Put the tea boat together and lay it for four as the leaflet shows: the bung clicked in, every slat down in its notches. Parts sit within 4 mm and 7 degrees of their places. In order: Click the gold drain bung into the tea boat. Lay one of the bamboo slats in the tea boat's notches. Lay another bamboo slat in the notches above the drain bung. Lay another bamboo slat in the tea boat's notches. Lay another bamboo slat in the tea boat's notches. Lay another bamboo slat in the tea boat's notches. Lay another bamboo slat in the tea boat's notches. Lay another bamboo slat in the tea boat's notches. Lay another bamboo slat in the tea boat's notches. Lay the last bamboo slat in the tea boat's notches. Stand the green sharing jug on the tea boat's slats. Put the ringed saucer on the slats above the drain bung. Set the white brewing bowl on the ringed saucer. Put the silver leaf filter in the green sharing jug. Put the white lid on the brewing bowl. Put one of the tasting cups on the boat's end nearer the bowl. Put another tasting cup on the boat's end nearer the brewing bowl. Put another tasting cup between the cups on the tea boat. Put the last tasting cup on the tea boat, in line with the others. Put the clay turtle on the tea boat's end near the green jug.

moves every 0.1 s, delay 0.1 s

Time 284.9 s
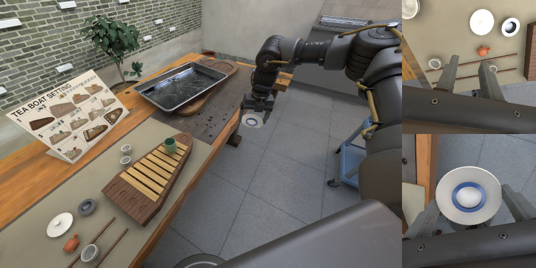C546 R554620382500600500600500491094e594532340 L368603277500600500584500554032e346521222 E481546

E551500
E573500
E575500
E555500
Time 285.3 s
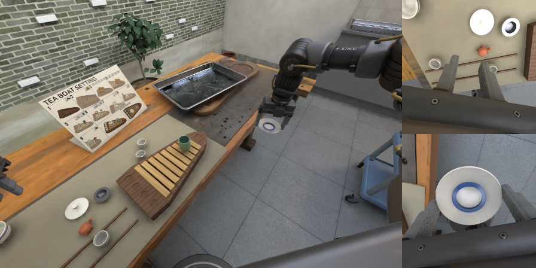C546 R578620372500600500597500476094e610532323 L377603297500600500591500540032e347521246 E490546

hold
hold
hold
hold
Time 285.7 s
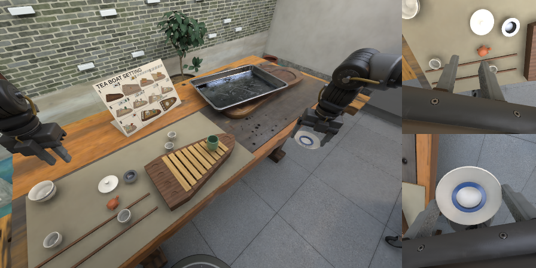C546 R603620355500600500591500458094e625532301 L392603318500600500597500523032e353521273 E501546

hold
hold
R487500499 L491507500500501500540
R473502498500501500500 L480514500500501500540
R457503498 L468523499500501500540
